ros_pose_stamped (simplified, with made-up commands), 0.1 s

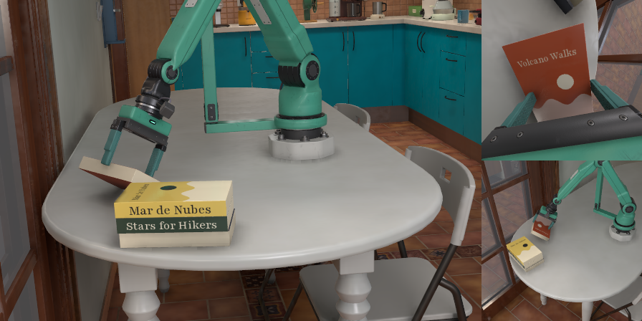R 332 -429 71, 31 -40 -86, 54 -67 50, 105. Camera 1761 -321 420, -97 9 -24, 10 99 -4
pose: {position: {x: 0.3320, y: -0.4288, z: 0.0710}, orientation: {x: 0.911, y: 0.320, z: 0.082, w: 0.247}}
gripper: {position: 0.1048}

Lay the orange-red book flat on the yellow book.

pose: {position: {x: 0.3192, y: -0.4131, z: 0.0657}, orientation: {x: 0.878, y: 0.307, z: 0.118, w: 0.348}}
gripper: {position: 0.1030}
